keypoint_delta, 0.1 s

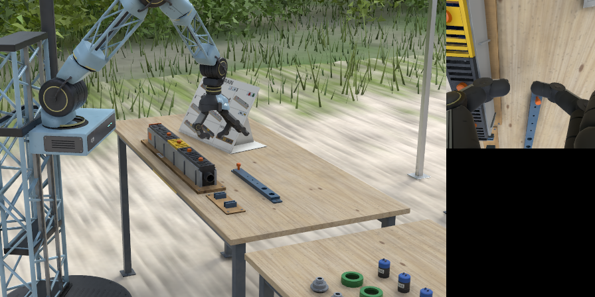R -39 804 2734, 0 100 -1, 92 1 39, 30, tips 0 -28 158, 30 124 158, 0 25 160, -30 125 157. Base. Camera 925, 0 30 96, 100 0 0

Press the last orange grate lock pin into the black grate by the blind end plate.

R550514457506501503498500499t500500500i500501499m500499500r500500500 B500500500
